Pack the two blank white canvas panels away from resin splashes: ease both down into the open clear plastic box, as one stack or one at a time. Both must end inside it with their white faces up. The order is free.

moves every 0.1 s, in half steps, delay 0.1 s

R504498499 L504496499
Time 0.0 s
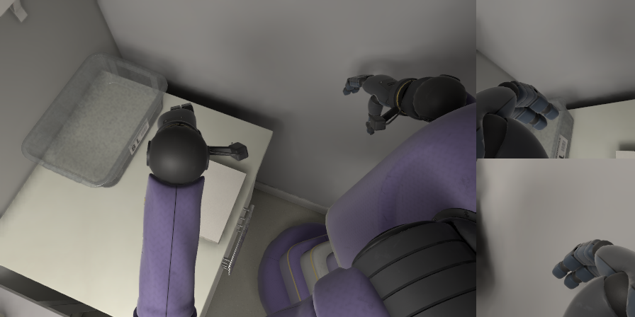C567 R569651342500600499470500595083t517489604i526592607m507592607e643645319 L483634312501600500529500404083t517511604i526408607m507408607e487621222

R504500499
R510510498498498500500 L503498497
R520528498495498503500e527516484
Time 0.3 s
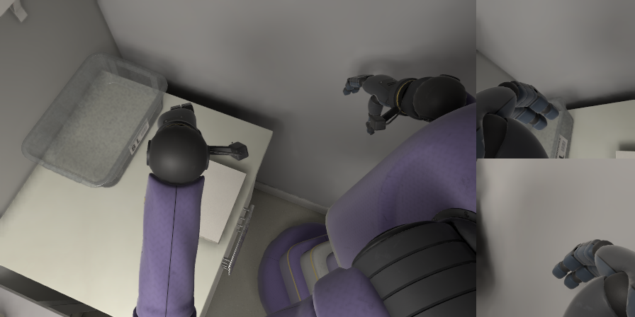C567 R569652342500600499470501595083t517489604i526592607m507592607e643645319 L484634312501600500529500404083t517511604i526408607m507408607e487621222

R532546497493496504500e544526470
R546562494491494504500e559530460
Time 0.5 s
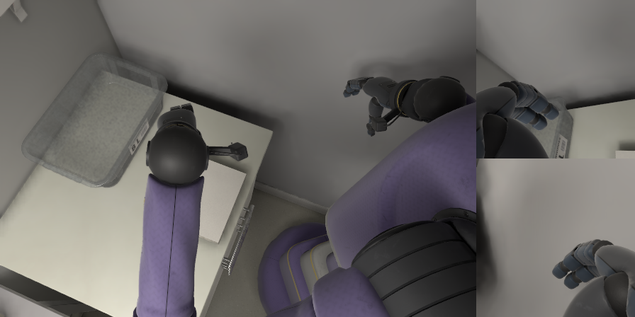C567 R571654342499600497469502595083t517489604i526592607m507592607e646647318 L483634312501600500529500404083t517511604i526408607m507408607e488621222

R556572492491492504500e571530451
R562576486491492504500e578526446
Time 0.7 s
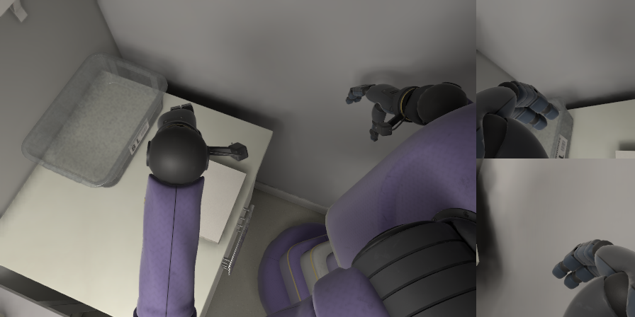C567 R575661341498600494467505594083t517489604i526592607m507592607e652650313 L484634312501600500529500404083t517511604i526408607m507408607e488621222

R565572481491494504500e580520443
R567564477493494504500e576514444
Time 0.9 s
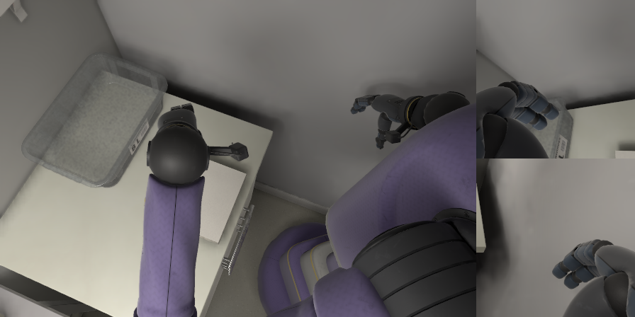C567 R581670340496599490464508593083t517489604i526592607m507592607e661653307 L484634312501600500529500404083t517511604i526408607m507408607e488621222

R560554476497494503500e569506450
R551540478498494502500e555502461
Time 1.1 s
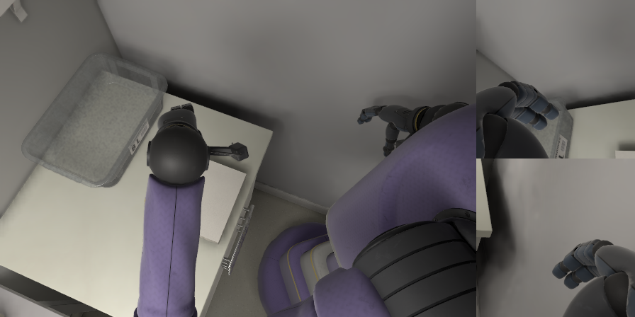C567 R588677337495599487462511592083t517489604i526592607m507592607e669655301 L484634312501600500529500404083t517511604i526408607m507408607e488621222

R536524486498496500500e537500473
R521512491e517498486
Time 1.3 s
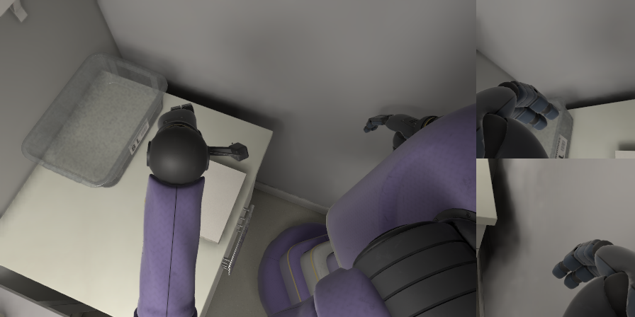C567 R594682335494599486459511591083t517489604i526592607m507592607e676655297 L484634312501600500529500404083t517511604i526408607m507408607e487621222

Re505498495
hold
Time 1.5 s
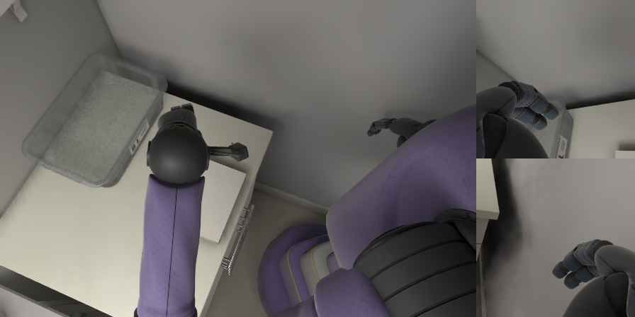C567 R596683334495599485459512590083t517489604i526592607m507592607e678655295 L484634312501600500529500404083t517511604i526408607m507408607e487621222

R502498500
hold
hold
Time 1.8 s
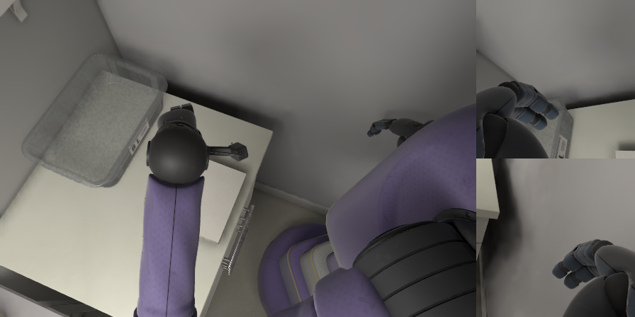C567 R596684334495599485459512590083t517489604i526592607m507592607e678655295 L484634312501600500529500404083t517511604i526408607m507408607e488621222

hold
R503496497
R505496497
hold
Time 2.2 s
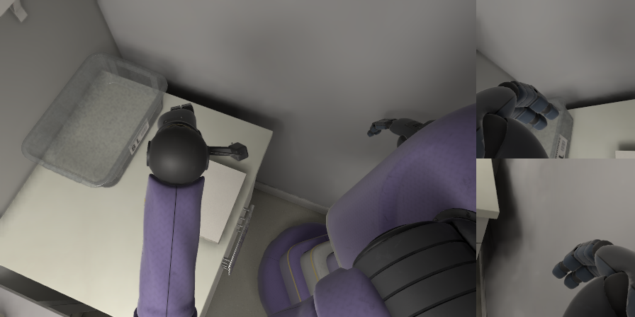C567 R596683334495599485459512590083t517489604i526592607m507592607e678655295 L484634312501600500529500404083t517511604i526408607m507408607e488621222

hold
hold
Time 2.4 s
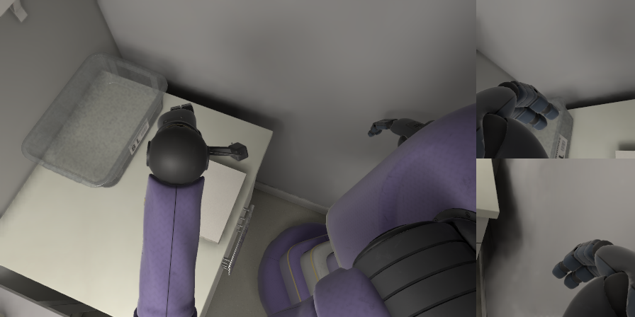C567 R596683334495599485459512590083t517489604i526592607m507592607e678655295 L484634312501600500529500404083t517511604i526408607m507408607e488621222

L502506498498496500500t500491501i500509500m500509500
L499518496494490501500t500496501i500503500m500501500
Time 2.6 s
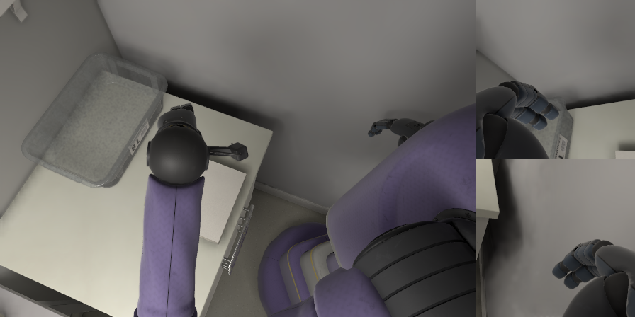C567 R596683334495599485459512590083t517489604i526592607m507592607e678655295 L483635312501600500529500404083t517511604i526408607m507408607e488621222

L494538493489480498500t500486503i500511501m500507501
L490554492487470495500t500495500i500505500m500505500
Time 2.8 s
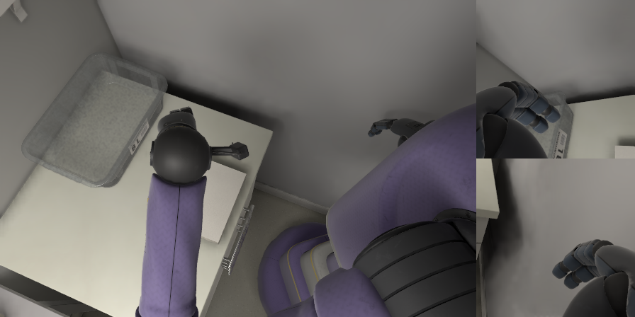C567 R596683334495599485459512590083t517489604i526592607m507592607e678655295 L483638312501600497534497406077t517505605i526413607m507413607e488621222

L485574489484460491500i500504500m500504500
L483588487481454488500i500503499m500503499
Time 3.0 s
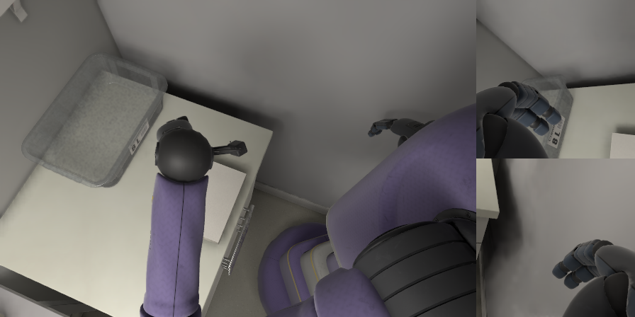C567 R596683334495599485459512590083t517489604i526592607m507592607e678655295 L481645311504600492546491411067t517500606i526417607m507417607e488623222

L482594485478452484500t500493501i500506500m500503500
L480594486480450484500t499500500i500500499m500499500
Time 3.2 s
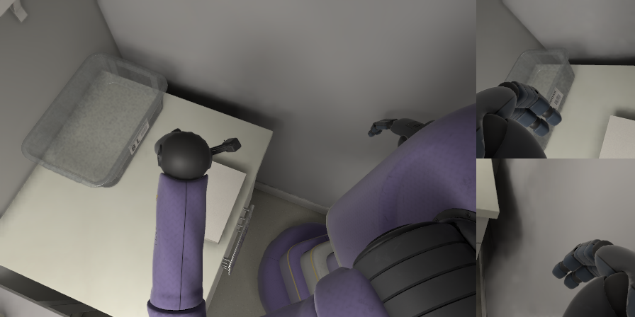C567 R596683334495599485459512590083t517489604i526592607m507592607e678655295 L479655310512598485560481422066t517500606i526418607m507418607e490625224

L480596484484450483500t500502500i500500499m500500499
L480596484485450481500t500504499i500499500m500499500
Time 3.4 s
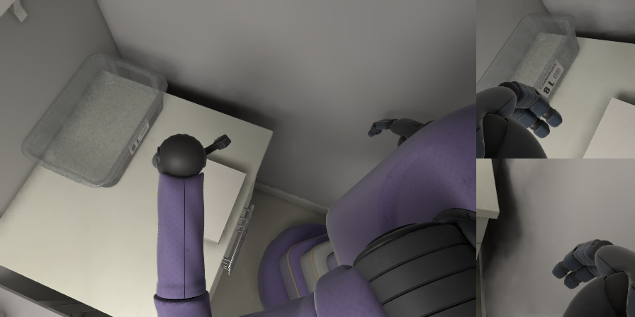C567 R596683334495599485459512590083t517489604i526592607m507592607e678655295 L477666308521596481572472436062t517497606i526419607m507419607e492629226

L480594482487452478500
L482592482489454478500
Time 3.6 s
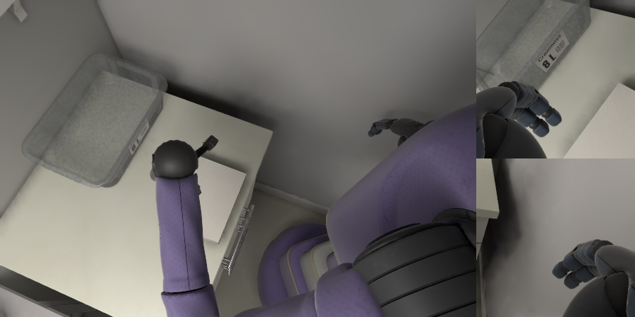C567 R596683334495599485459512590083t517489604i526592607m507592607e678655295 L475676307533593481579462453066t517500606i526419606m507419606e495633229

L484580485492458481500
L489564488495466485500
